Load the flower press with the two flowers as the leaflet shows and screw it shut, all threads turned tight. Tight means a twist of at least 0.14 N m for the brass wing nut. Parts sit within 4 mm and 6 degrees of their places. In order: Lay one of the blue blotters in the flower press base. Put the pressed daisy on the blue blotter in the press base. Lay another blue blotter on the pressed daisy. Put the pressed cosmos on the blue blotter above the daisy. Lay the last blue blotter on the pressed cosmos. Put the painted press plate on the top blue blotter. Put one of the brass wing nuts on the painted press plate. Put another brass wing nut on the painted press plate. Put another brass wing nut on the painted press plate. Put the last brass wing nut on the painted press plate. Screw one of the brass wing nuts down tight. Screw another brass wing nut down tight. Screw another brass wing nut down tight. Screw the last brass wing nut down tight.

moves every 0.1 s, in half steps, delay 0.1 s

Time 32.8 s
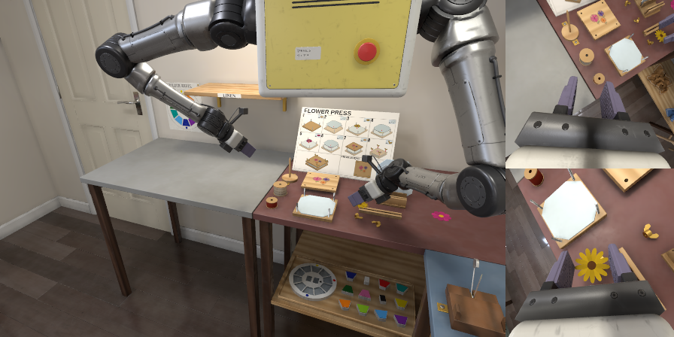C525 R575637480444572541566509574057e612577384 L492600506562571533547500412040e401514488

R376500558505444488500
R384502556505448485500
R406504545505458488500
R434504531503470492500e474520565
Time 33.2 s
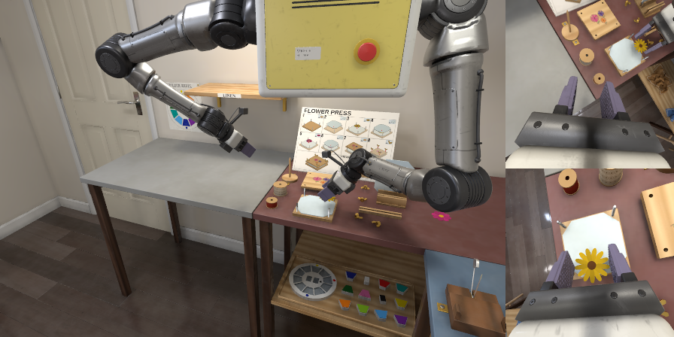C525 R551637490439576523536501593057e606585404 L491600506562571533547500412040e401514488

R466502516502484496500
hold
hold
hold
